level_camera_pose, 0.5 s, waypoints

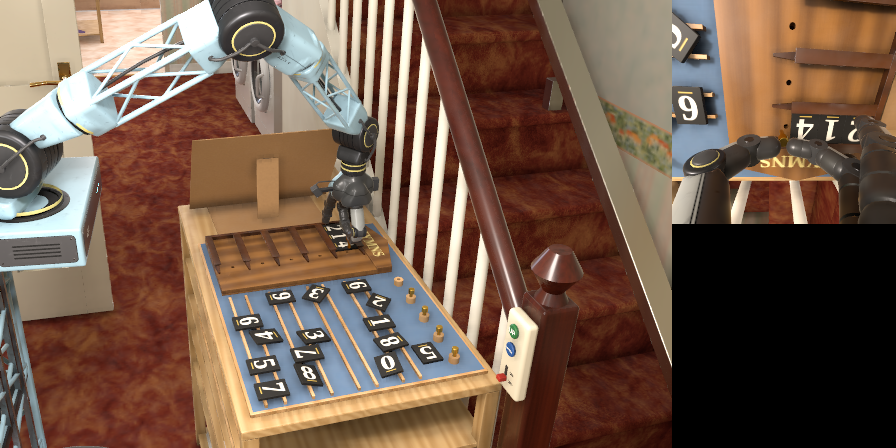R 59 863 1601, -1 100 5, -30 -5 95, 6, tips 0 -16 158, 30 99 175, 0 13 160, -30 95 176. Camera 936, 1 46 89, 100 -3 0
R515716650499600505470495595006t500500500i500500500m500500500r500500500

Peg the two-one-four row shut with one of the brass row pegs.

R514717652499600505470495595000t500504498m500494497
